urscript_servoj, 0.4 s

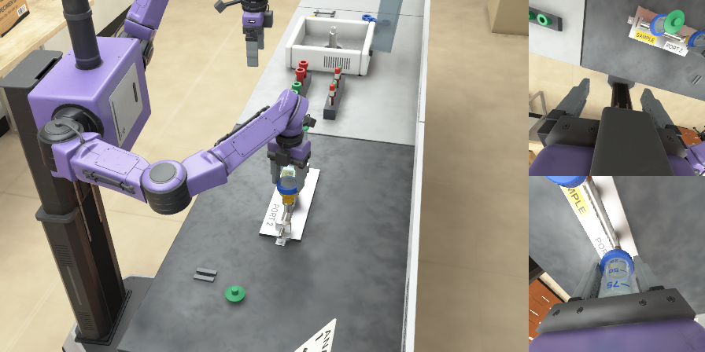R joints 87 27 102 80 -51 -125 -156, 567 -114 134, 0 0 -100, 95 -32 0, 57. L joints 159 26 45 93 1 -108 76, 450 150 350, 0 0 -100, 0 -100 0, 94. Torso joints 779. Base. Camera 672 -1215 1016, -12 78 -62, 99 14 -2
servoj([1.5187, 0.4797, 1.7787, 1.3964, -0.8874, -2.1757, -2.7187]) # right
rq_move(100) # right
servoj([2.7749, 0.4623, 0.7789, 1.6309, 0.0262, -1.8923, 1.3202]) # left
rq_move(0) # left
set_torso([0.779])
set_base([0.000, 0.000, 0.0000])

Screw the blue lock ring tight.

servoj([1.5981, 0.4899, 1.6653, 1.3950, -0.8597, -2.0774, -2.2390]) # right
rq_move(111) # right
servoj([2.7746, 0.4629, 0.7786, 1.6315, 0.0253, -1.8915, 1.3197]) # left
set_base([0.000, 0.000, -0.0001])
